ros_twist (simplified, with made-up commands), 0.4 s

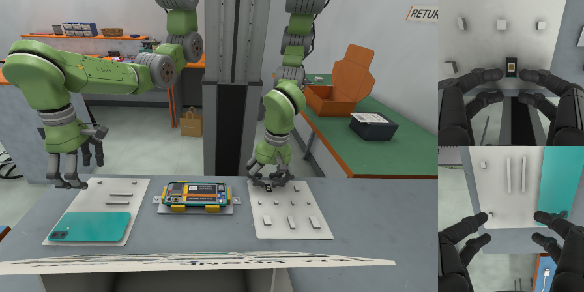R 476 -394 83, 0 0 -100, 100 0 0, 64, tips 18 -40 142, 18 40 142, -18 40 142, -18 -40 142. L 418 83 8, 0 0 -100, 0 -100 0, 20, tips 18 18 131, 18 -18 130, -18 -18 131, -18 18 131. Base. Camera 861 -71 440, -82 2 -57, 0 100 3

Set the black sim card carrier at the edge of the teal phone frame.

right_twist: {linear: {x: 0.000, y: 0.000, z: 0.000}, angular: {x: 0.00, y: 0.00, z: 0.00}}
right_gripper: {position: 0.064}
right_thumb: {thumb_x: 0.000, thumb_y: 0.000, thumb_z: 0.000}
right_index: {index_x: 0.000, index_y: 0.000, index_z: 0.000}
right_middle: {middle_x: 0.000, middle_y: 0.000, middle_z: 0.000}
right_ring: {ring_x: 0.000, ring_y: 0.000, ring_z: 0.000}
left_twist: {linear: {x: 0.000, y: 0.000, z: 0.000}, angular: {x: 0.00, y: 0.00, z: 0.00}}
left_gripper: {position: 0.005}
left_thumb: {thumb_x: 0.000, thumb_y: -0.013, thumb_z: 0.000}
left_index: {index_x: 0.000, index_y: 0.015, index_z: 0.000}
left_middle: {middle_x: 0.000, middle_y: 0.015, middle_z: 0.000}
left_ring: {ring_x: 0.000, ring_y: -0.015, ring_z: 0.000}
cmd_vel: {linear: {x: 0.000, y: 0.000}, angular: {z: 0.000}}
